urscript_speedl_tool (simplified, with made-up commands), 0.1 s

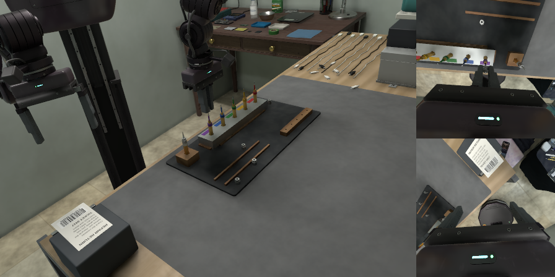R -348 319 594, 12 99 -13, -98 10 -15, 110. L -57 414 810, -1 100 0, -66 0 -75, 12. Base. Camera 539, -7 54 84, 99 13 0

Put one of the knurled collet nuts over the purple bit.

right: speedl(in_tool([0.000, 0.000, 0.000, 0.00, 0.00, 0.00]), a=5)
right: rq_move(0)
left: speedl(in_tool([0.000, 0.000, 0.010, 0.06, 0.05, 0.00]), a=5)
left: rq_move(254)
set_base([0.000, 0.000, 0.00])
